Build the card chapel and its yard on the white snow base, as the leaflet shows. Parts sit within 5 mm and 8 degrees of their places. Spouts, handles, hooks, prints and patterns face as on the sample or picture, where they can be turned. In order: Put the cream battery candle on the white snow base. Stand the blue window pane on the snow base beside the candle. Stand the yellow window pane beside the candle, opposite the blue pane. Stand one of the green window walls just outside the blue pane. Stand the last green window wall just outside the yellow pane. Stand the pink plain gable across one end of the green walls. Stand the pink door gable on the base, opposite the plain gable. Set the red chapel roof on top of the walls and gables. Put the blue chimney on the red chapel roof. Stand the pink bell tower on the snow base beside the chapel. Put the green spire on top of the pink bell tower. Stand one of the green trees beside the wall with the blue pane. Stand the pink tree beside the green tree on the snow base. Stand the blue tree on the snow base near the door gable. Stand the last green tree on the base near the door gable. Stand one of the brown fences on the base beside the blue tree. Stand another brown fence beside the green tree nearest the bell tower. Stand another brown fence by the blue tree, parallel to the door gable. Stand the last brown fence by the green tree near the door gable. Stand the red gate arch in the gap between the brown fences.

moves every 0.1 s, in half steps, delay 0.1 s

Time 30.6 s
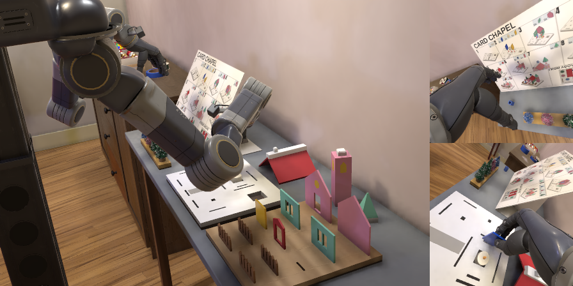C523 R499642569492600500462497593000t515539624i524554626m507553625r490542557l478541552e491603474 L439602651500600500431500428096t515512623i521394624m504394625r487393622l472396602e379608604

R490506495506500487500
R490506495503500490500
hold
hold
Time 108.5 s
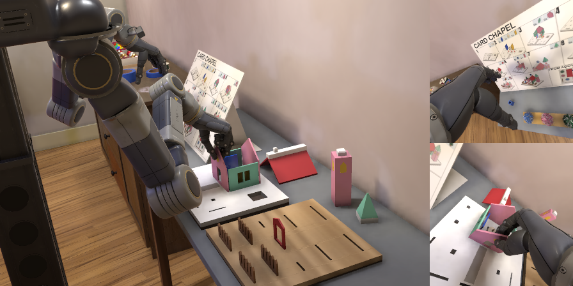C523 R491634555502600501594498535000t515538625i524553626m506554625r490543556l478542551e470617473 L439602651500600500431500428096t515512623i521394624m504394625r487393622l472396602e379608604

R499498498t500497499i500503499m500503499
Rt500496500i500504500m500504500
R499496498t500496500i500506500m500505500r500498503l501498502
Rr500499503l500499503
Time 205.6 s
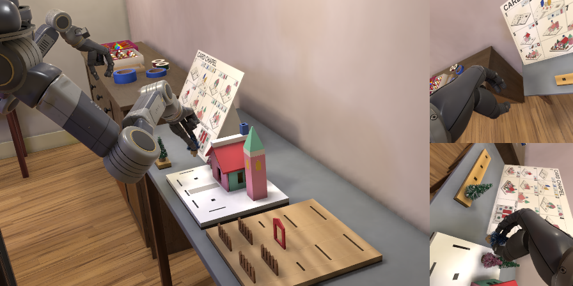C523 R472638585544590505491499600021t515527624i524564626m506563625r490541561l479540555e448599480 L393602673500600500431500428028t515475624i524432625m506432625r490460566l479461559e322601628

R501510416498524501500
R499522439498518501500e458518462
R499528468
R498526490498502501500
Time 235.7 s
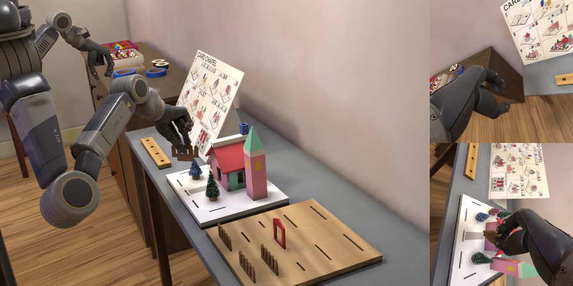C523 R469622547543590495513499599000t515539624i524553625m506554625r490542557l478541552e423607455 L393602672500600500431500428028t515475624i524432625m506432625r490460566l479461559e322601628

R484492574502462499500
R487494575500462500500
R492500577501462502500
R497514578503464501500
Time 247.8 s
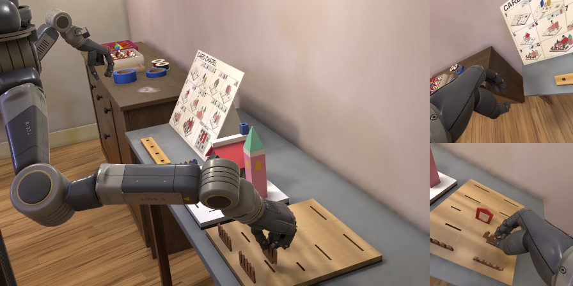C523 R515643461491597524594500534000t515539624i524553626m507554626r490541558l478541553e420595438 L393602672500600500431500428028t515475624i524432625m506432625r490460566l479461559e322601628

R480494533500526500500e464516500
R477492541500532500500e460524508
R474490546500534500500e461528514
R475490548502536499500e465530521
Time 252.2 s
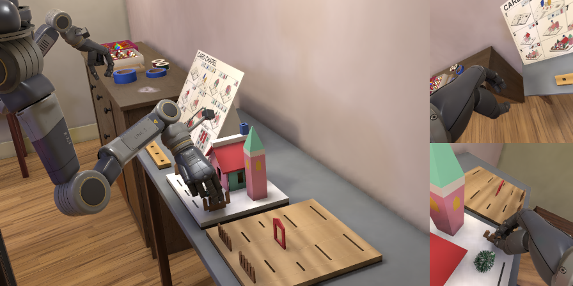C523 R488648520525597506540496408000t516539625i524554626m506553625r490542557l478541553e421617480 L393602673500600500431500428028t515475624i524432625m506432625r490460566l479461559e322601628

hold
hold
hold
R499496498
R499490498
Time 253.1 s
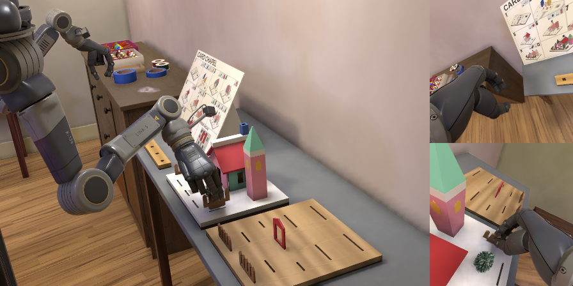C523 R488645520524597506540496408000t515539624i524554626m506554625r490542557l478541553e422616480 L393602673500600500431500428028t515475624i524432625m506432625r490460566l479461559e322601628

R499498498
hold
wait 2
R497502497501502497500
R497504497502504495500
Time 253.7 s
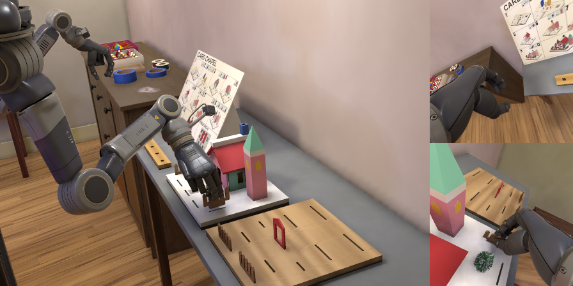C523 R488645521524597506540496408000t515539624i524554626m506554625r490542557l478541553e423616480 L393602673500600500431500428028t515475624i524432625m506432625r490460566l479461559e322601628

R497504497504504492500
R497502497502504493500
R497504497
hold
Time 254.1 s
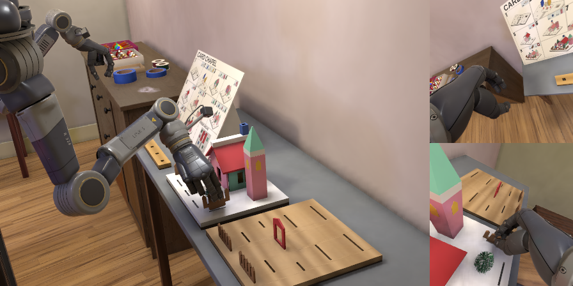C523 R488646520528596507537496407000t515539624i524554626m506554625r490542557l478541553e420617480 L393602673500600500431500428028t515475624i524432625m506432625r490460566l479461559e322601628

R499504498502500499500
R499504498
R497504497
R497504497
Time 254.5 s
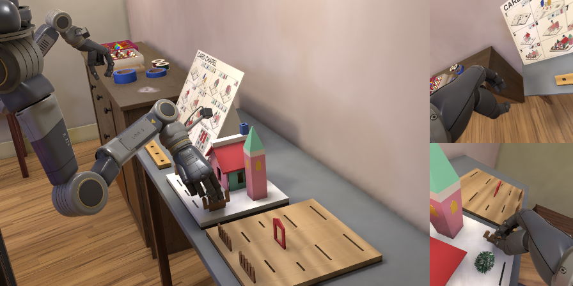C523 R488646520529595507536496407000t515539624i524554626m506554625r490542557l478541553e419618480 L393602673500600500431500428028t515475624i524432625m506432625r490460566l479461559e322601628

R499504498498500505500
R502506499497500510500
R504506501496500508500
R503506501498500505500
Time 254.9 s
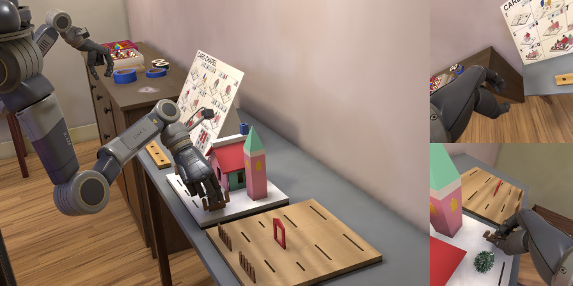C523 R488647520526596506537496407000t515539624i524554626m506554625r490542557l478541553e421617480 L393602673500600500431500428028t515475624i524432625m506432625r490460566l479461559e322601628

R500504500
R499502498501500502500
hold
hold
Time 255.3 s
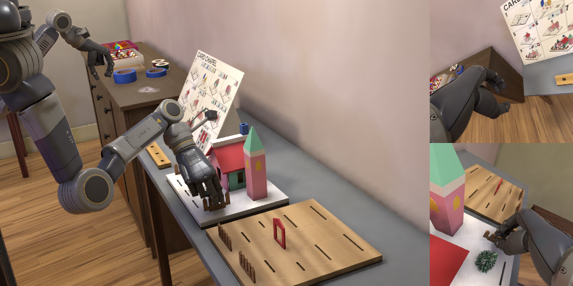C523 R488648520523597505537496407000t515539624i524554626m506554625r490542557l478541553e423616481 L393602673500600500431500428028t515475624i524432625m506432625r490460566l479461559e322601628

R499504498t501509498i499494498l500500499
R499508498501500502500t501509497
R499510498503500503500r500501499
R501510497m499496498
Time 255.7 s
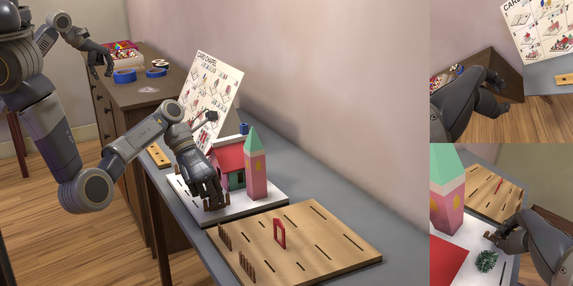C523 R488649520522597505537496407000t516539625i524553626m506554625r490542557l478541552e423616481 L393602673500600500431500428028t515475624i524432625m506432625r490460566l479461559e322601628

R499508496503500501500
hold
hold
R499502498t500507498i499496498m500497499e507496495
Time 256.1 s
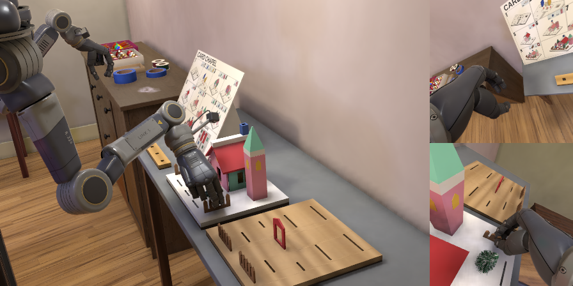C523 R488650520522597507537498407000t516539624i524553626m506554625r490543556l478541552e422617481 L393602673500600500431500428028t515475624i524432625m506432625r490460566l479461559e322601628

R499500498t500502500i500499500m500499500
R499500498t500499500i500501500m500501500
R497498499t500498500i500502500m500502500
Rt500497500i500504500m500503500
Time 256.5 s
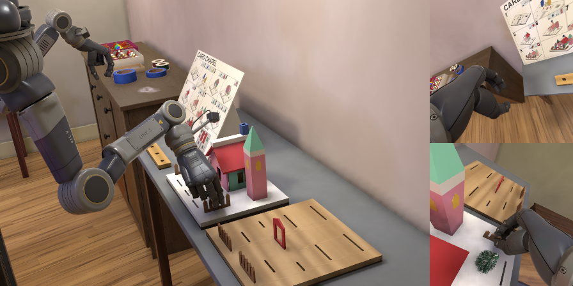C523 R488649520521597507537498407001t516538625i524554626m506554626r490543556l478541552e423616480 L393602673500600500431500428028t515475624i524432625m506432625r490460566l479461559e322601628

R499496498t500496500i500504500m500504500
Rt500496500i500507500m500505500r500499502l500499502
Rr500498507l501498506
Ri500503500r500498506
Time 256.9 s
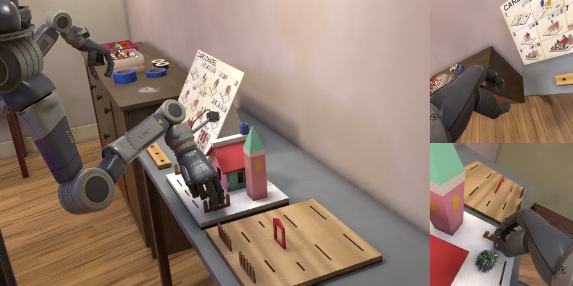C523 R488649520521597507537498407010t515534625i524559626m506559625r490542557l478541552e423616480 L393602673500600500431500428028t515475624i524432625m506432625r490460566l479461559e322601628

Rr500499503l500499503
R499498498i500500499r500500502l500500502
R499488498r500500502
R499472498500498500500l501500502
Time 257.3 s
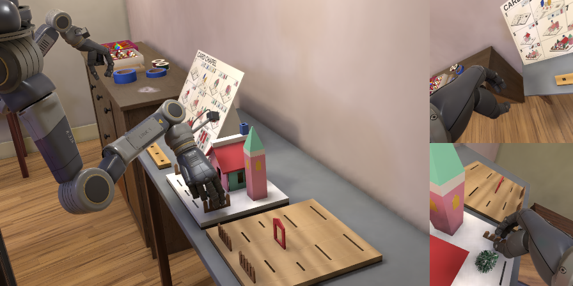C523 R488649520521597507537498407014t516533625i524562626m506561625r490541563l478539557e423616480 L393602673500600500431500428028t515475624i524432625m506432625r490460566l479461559e322601628

R500454494499494503500r500500502
R500444489498490505500t499498500i500501500m500502500
R500460483496480508500
R503484478494472513500r500500501
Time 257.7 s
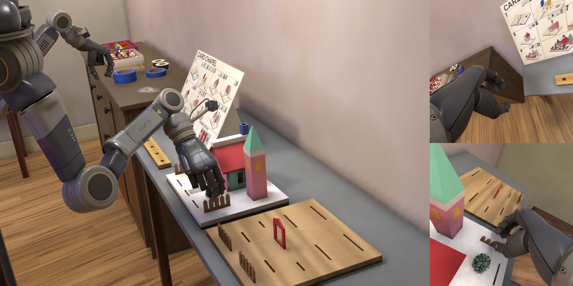C523 R488640519519598507541498409015t515532625i524562625m506561625r490541565l479539559e426615480 L393602673500600500431500428028t515475624i524432625m506432625r490460566l479461559e322601628

R504496475492468514500e496496472
R504500475491466512500e493496469
R504500475491466512500
R504500477491468512500
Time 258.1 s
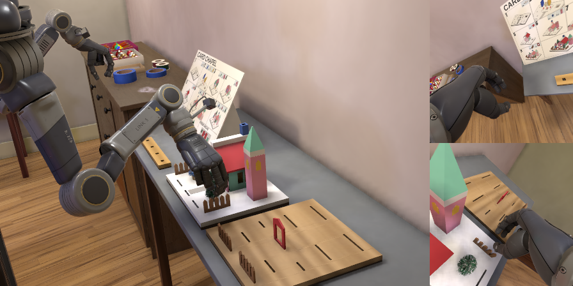C523 R489638515509600504561498421017t515531625i524563625m506563625r490541566l479539559e425614474 L393602673500600500431500428028t515475624i524432625m506432625r490460566l479461559e322601628

R503502478491468510500
R502502476489466510500
R502500476488466509500
R503500478488468509500
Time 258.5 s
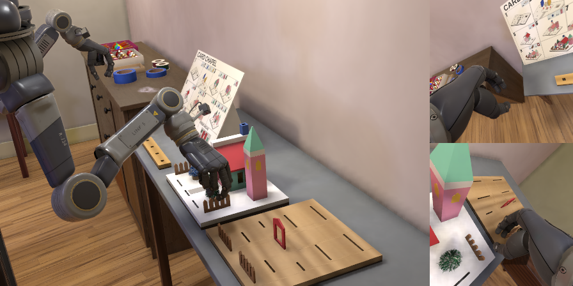C523 R489639510500600498579499439017t515531625i524563625m506563625r490541566l479539559e422614469 L393602673500600500431500428028t515475624i524432625m506432625r490460566l479461559e322601628

R501502478488468509500e496490472
R501502478488468507500e495488468
R502500476487468505500
R502502476487466505500
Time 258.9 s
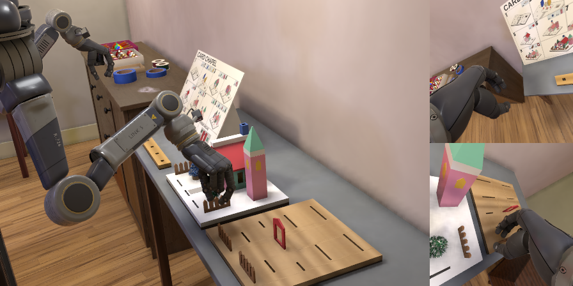C523 R490639505495599488592499460017t515531625i524563625m506563625r490541566l479539559e421612463 L393602673500600500431500428028t515475624i524432625m506432625r490460566l479461559e322601628

R500502477486466503500
R501500478486468503500
R501500478484468504500
R500502477485468501500e493480462
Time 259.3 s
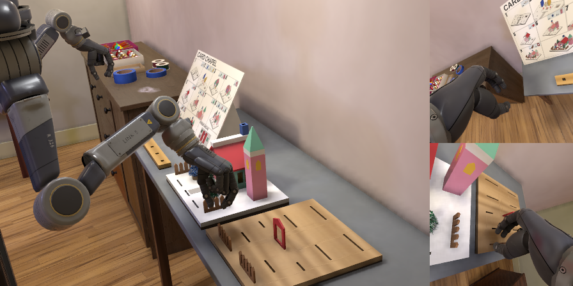C523 R490639499497597476599499485017t515531625i524563625m506563625r490541566l479539559e418610456 L393602672500600500431500428028t515475624i524432625m506432625r490460566l479461559e322601628

R500502477485468499500
R498502477485468499500
R498502477487466498500
R499502479487468498500
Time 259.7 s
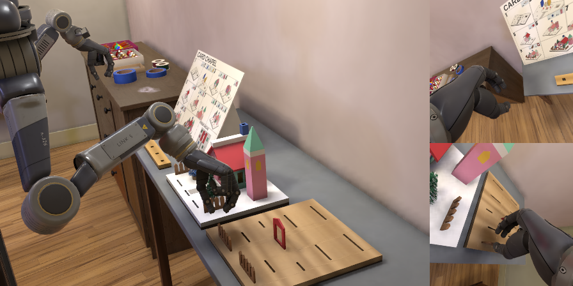C523 R491640494504593464600500510017t515531625i524563625m506563625r490541566l479539559e415605448 L393602672500600500431500428028t515475624i524432625m506432625r490460566l479461559e322601628

R499506479487470498500
R499512481489474498500
R497516486492482496500
R497518492497490497500
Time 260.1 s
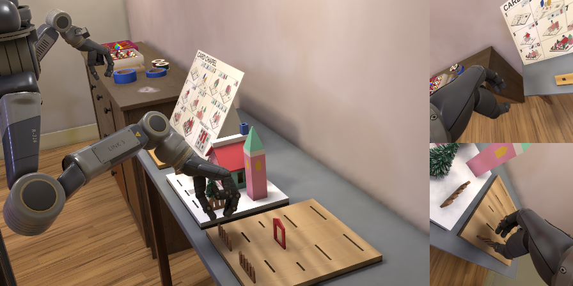C523 R491641490514589457595500532017t515531625i524563625m506563625r490541566l479539559e412600440 L393602672500600500431500428028t515475624i524432625m506432625r490460566l479461559e322601628

R499512496
hold
hold
hold
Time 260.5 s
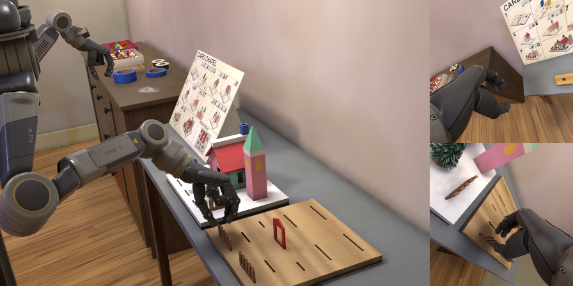C523 R491644489517588456593500536017t515531625i524563625m506563625r490541566l479539559e410599439 L393602672500600500431500428028t515475624i524432625m506432625r490460566l479461559e322601628

R498512501
R500524500501500502500t500502500i500498500m500498500
R499530498t501505499i499499500m500498499
R499528498t500502500i500498500m500498500
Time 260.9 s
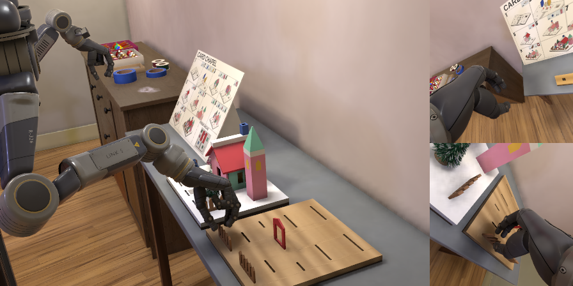C523 R491647489516589457593501536016t515532625i524562625m506562625r490541566l479539559e410599439 L393602672500600500431500428028t515475624i524432625m506432625r490460566l479461559e322601628

R497516499i500499500
hold
hold
Rt500504500i500497500m500496500
Rt500506500i500496500m500495500
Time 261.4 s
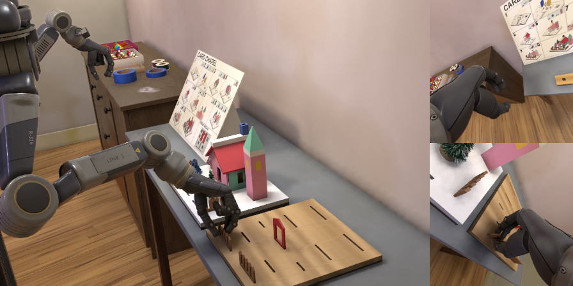C523 R491650489516589457593500536013t515533625i524561625m506561625r490541566l479539559e409600440 L393602672500600500431500428028t515475624i524432625m506432625r490460566l479461559e322601628

Ri500496500m500495500
Rt500505500i500495500m500495500
Rt500505500i500496500m500495500
Rt500501499i500495500m500499499
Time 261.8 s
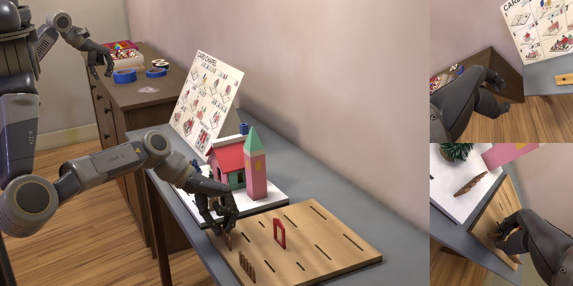C523 R491650489516589457593500536003t515538625i524556625m506555626r490541566l479539559e409600440 L393602672500600500431500428028t515475624i524432625m506432625r490460566l479461559e322601628

Rt500505498i499499499m500498498
Rt501511496i499497498m500496497r500500498l500500499
Rt502516494i498495497m500493497r500500497l500500497
Rt502516495i498494498l501500497
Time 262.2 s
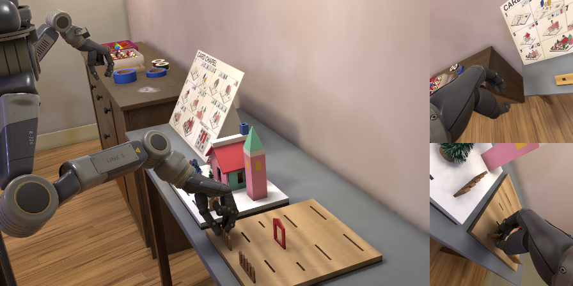C523 R491650489516589457593500536000t515539624i524555625m506554625r490541566l479539559e409600440 L393602672500600500431500428028t515475624i524432625m506432625r490460566l479461559e322601628

Rr500500497
Rm499492497r500500497l501501498
Ri499493497m499492496l500500498
Rr500500497l500500498
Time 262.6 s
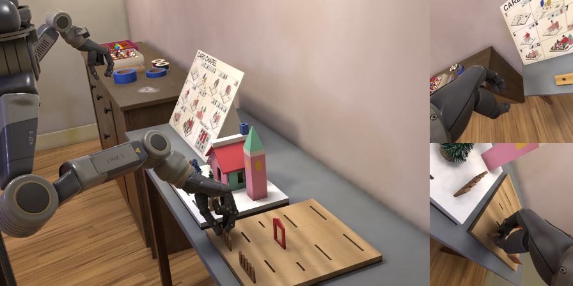C523 R491650489516589457593500536000t515541624i523555625m507555626r490540562l479539556e409600440 L393602672500600500431500428028t515475624i524432625m506432625r490460566l479461559e322601628

Rl500500498
R499498498i499494498r500501497l500501498
R499492498
R499484498
R498476501r499501498l500501499
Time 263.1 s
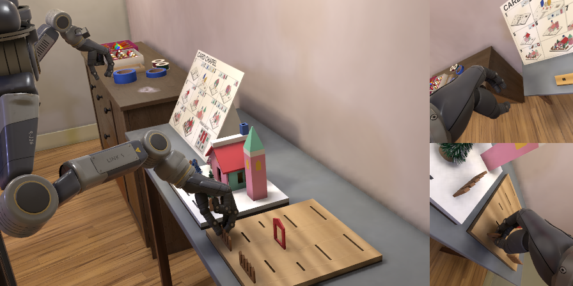C523 R491650489516589457593500536000t515540625i524554625m507554625r490541558l479540553e409600440 L393602672500600500431500428028t515475624i524432625m506432625r490460566l479461559e322601628

R498472501
R499474498
R499482498
R499490498
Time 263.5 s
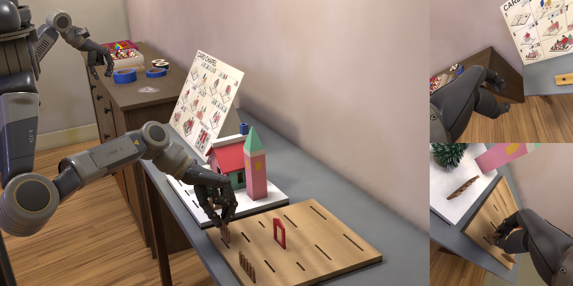C523 R491644489516589457593500536000t515540625i524555625m507554625r490542556l478541552e410599439 L393602672500600500431500428028t515475624i524432625m506432625r490460566l479461559e322601628

hold
hold
hold
R498486501e507494495
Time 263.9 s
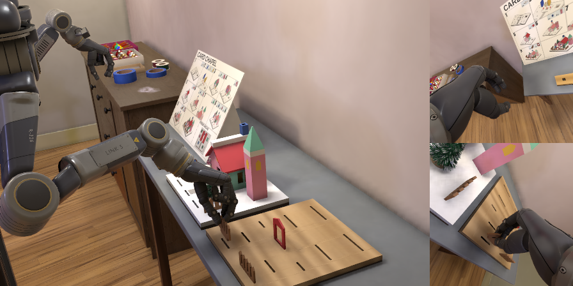C523 R491643489516589457593500536000t515540625i524555625m507554625r490542556l478541552e411599439 L393602672500600500431500428028t515475624i524432625m506432625r490460566l479461559e322601628

R496470501e511490494
R493448509e518490498
R489432523e529494504
R478442551503500501500e542506521
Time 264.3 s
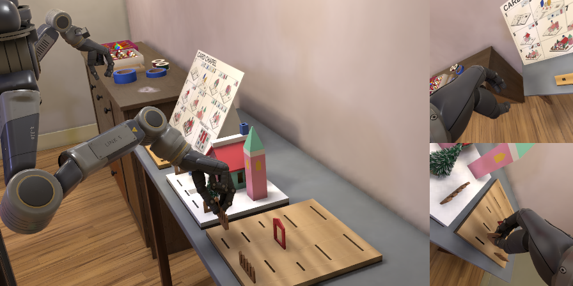C523 R491635490517589457593500536000t515540625i524555625m507554625r490542556l478541552e413597438 L393602672500600500431500428028t515475624i524432625m506432625r490460566l479461559e322601628

R467462578503498501500
R460480594503498501500
R459490596504500501500
R457496597
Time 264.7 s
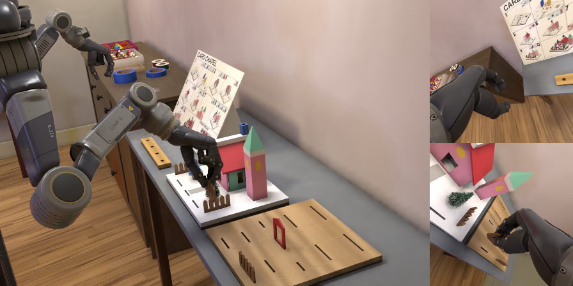C523 R484628508516590459593500537000t515540625i524555625m507554625r490542556l478541552e423601446 L393602672500600500431500428028t515475624i524432625m506432625r490460566l479461559e322601628

R457498597503498501500e548522578
R459498596503498501500e547516581
R460498595504498501500e542512587
R459498596504498501500e537508591
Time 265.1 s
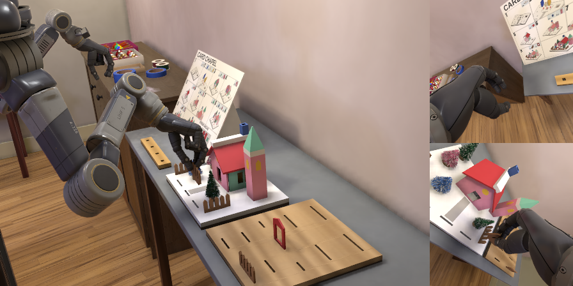C523 R475627529516591461593500538000t515540625i524555625m507554625r490542556l478541552e433606463 L393602672500600500431500428028t515475624i524432625m506432625r490460566l479461559e322601628

R457496597504498501500e534502594
R457496597504498501500e531496595
R458500594504498501500e523492592
R461522587t500514495m499493497r500501499l500501499e507496576
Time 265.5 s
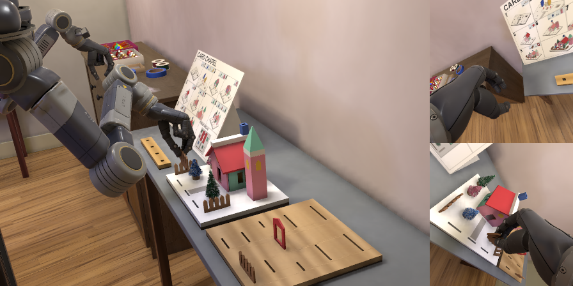C523 R466627551516592464592499538000t515540625i524555625m507554625r490542556l478541552e441607484 L393602673500600500431500428028t515475624i524432625m506432625r490460566l479461559e322601628

R469546571503498501500e493502556
R480564544e486512524
R489566517e481516501
R494552502e483512489
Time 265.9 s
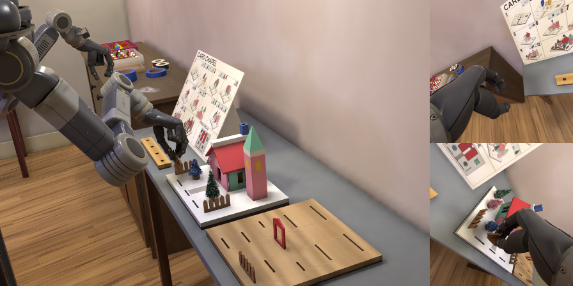C523 R460638565515592465592500539000t515540625i524554625m506554626r490543556l478542551e440607496 L393602673500600500431500428028t515475624i524432625m506432625r490460566l479461559e322601628

R499532498
R499514498503500501500
hold
R499498498
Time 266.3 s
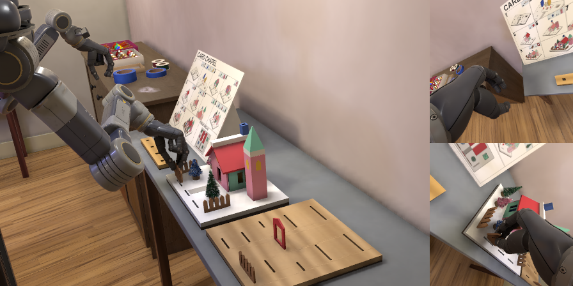C523 R460644565515593466592500539000t515540625i524554625m506554626r490543556l478542551e438609495 L393602673500600500431500428028t515475624i524432625m506432625r490460566l479461559e322601627

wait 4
R501498496
hold
hold
hold
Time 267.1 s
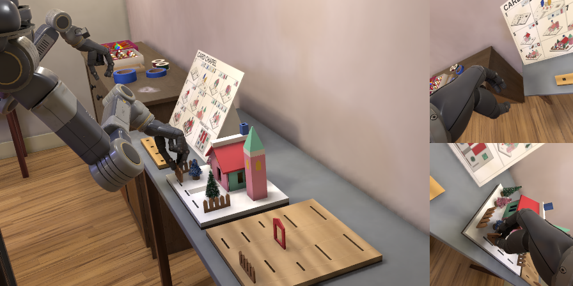C523 R460644565515593466592500539000t515540625i524554625m506554626r490543556l478542551e438609494 L393602673500600500431500428028t515475624i524432625m506432625r490460566l479461559e322601627

R497502499499500498500
R498504501
R498504501499502496500
R497504499
R497504499
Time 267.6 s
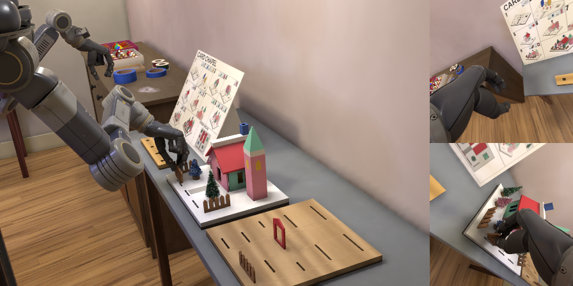C523 R460645565516592465592499539000t515540625i524554625m506554626r490543556l478542551e437609495 L393602673500600500431500428028t515475624i524432625m506432625r490460566l479461559e322601627

R499504498
R499504498
R499506496
R499506496
